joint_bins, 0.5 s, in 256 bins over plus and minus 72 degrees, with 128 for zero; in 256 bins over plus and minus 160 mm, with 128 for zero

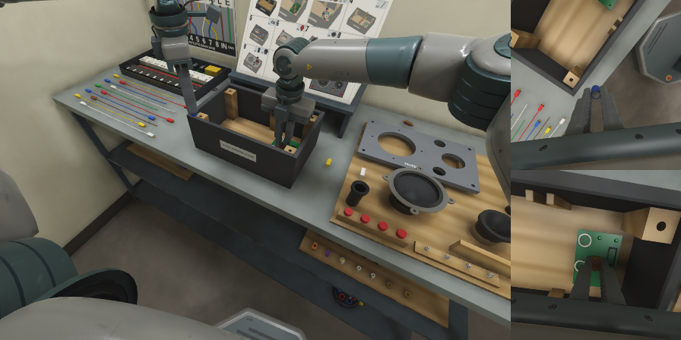R joints 99 -3 -107 72 -76 76 82, 626 124 847, 0 0 -100, -17 -99 0, 15. L joints 127 57 -118 111 109 -87 -5, 534 347 996, 0 0 -100, -81 -58 1, 16. Torso joints 608. Base. Camera 128 29 1328, 60 22 -77, 34 -94 0

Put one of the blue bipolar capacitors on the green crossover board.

126 128 127 128 127 127 128 0 128 128 128 128 128 128 128 0 128 128 128 128
